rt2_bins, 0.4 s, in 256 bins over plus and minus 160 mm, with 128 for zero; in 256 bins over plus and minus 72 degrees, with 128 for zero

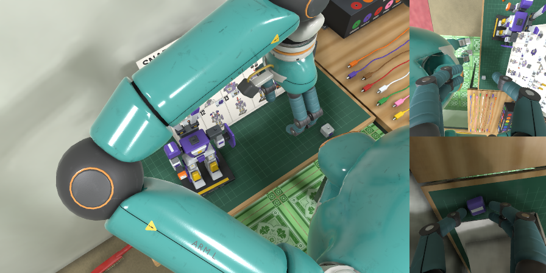R 553 -342 25, -2 15 -99, -96 26 6, 40, tips 0 -29 145, 12 28 147, -12 28 146. L 267 42 398, -3 1 -100, 98 -21 -3, 52, tips 0 35 145, 12 -34 147, -12 -34 146. Base. Camera 92 311 898, 41 -25 -88, -69 -72 -12

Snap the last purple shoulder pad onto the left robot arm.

0 128 128 126 128 128 128 175 128 128 128 128 128 128 128 128 128 128 128 128 128 128 128 148 128 128 128 128 128 128 128 128 128 128 128 128
